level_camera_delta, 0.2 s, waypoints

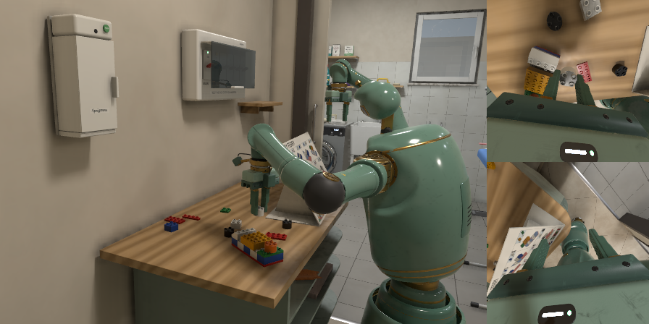R 415 133 1664, 0 100 0, 89 0 45, 77. L 55 358 1067, -1 100 1, 74 0 67, 30. Base. Camera 1276, 0 20 98, 100 -2 0

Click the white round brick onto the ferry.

R500500500500500500500 L508495448499505499471
